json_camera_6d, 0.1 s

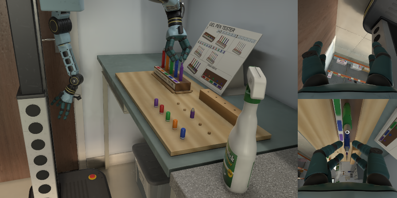R 127 -175 1081, 11 99 0, 94 -10 33, 21, tips 18 -18 131, 19 19 131, -19 18 131, -19 -18 131. L -530 67 1494, -55 80 25, 54 57 -62, 112, tips 19 66 131, 19 -66 131, -19 -66 131, -19 66 131. Base. Camera 1323, 5 -92 -40
{"right": {"position": [0.127, -0.175, 1.081], "rotation": [-0.330, 0.036, 0.943, 0.938, -0.100, 0.332], "gripper": 0.021, "thumb": [0.018, -0.018, 0.131], "index": [0.019, 0.019, 0.131], "middle": [-0.019, 0.018, 0.131], "ring": [-0.019, -0.018, 0.131]}, "left": {"position": [-0.530, 0.067, 1.494], "rotation": [0.639, 0.201, 0.742, 0.542, 0.567, -0.620], "gripper": 0.112, "thumb": [0.019, 0.066, 0.131], "index": [0.019, -0.066, 0.131], "middle": [-0.019, -0.066, 0.131], "ring": [-0.019, 0.066, 0.131]}, "base": [0.000, 0.000, 0.000]}

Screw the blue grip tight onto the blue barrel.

{"right": {"position": [0.132, -0.177, 1.085], "rotation": [-0.771, 0.154, 0.618, 0.557, -0.309, 0.771], "gripper": 0.021, "thumb": [0.018, -0.018, 0.131], "index": [0.019, 0.018, 0.131], "middle": [-0.019, 0.017, 0.131], "ring": [-0.019, -0.018, 0.131]}, "left": {"position": [-0.530, 0.068, 1.494], "rotation": [0.640, 0.200, 0.742, 0.542, 0.568, -0.620], "gripper": 0.112, "thumb": [0.019, 0.066, 0.131], "index": [0.019, -0.066, 0.131], "middle": [-0.019, -0.066, 0.131], "ring": [-0.019, 0.066, 0.131]}, "base": [0.000, 0.000, 0.000]}
